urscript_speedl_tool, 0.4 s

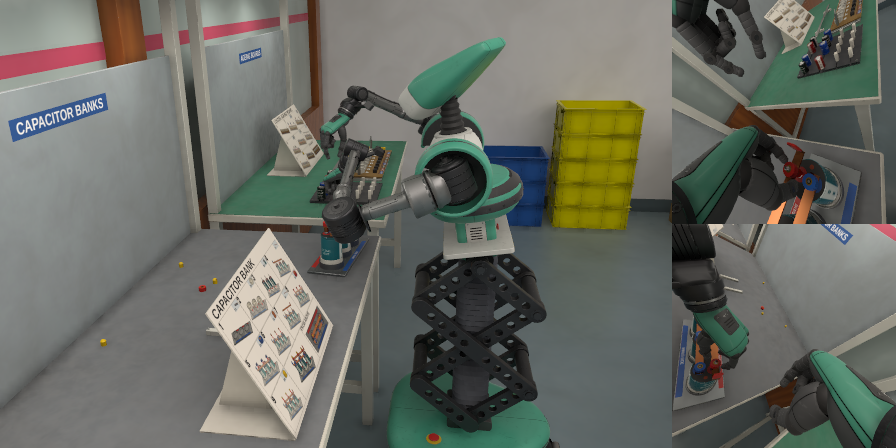R -21 503 1984, -2 100 -1, -86 -2 -50, 17, tips 15 25 124, 15 69 126, 6 44 74, -10 40 66, -21 39 59. L 3 627 1854, 1 100 1, 57 0 -82, 15, tips 16 -26 124, 15 -68 126, 7 -45 68, -10 -40 61, -22 -40 55. Base. Camera 784, -1 36 93, 100 3 0

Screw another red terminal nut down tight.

speedl(in_tool([0.000, 0.000, 0.000, 0.00, 0.00, 0.00]), a=5) # right
rq_move(210) # right
set_thumb([0.000, 0.000, 0.000]) # right
set_index([0.000, 0.000, 0.000]) # right
set_middle([0.000, 0.000, 0.000]) # right
set_ring([0.000, 0.000, 0.000]) # right
set_little([0.000, 0.000, 0.000]) # right
speedl(in_tool([0.008, 0.002, -0.004, 0.00, 0.00, 0.00]), a=5) # left
rq_move(216) # left
set_thumb([-0.003, -0.001, 0.000]) # left
set_index([0.000, 0.003, -0.003]) # left
set_middle([-0.002, -0.001, 0.008]) # left
set_ring([0.000, 0.001, 0.008]) # left
set_little([0.002, 0.002, 0.010]) # left
set_base([0.000, 0.000, 0.000])
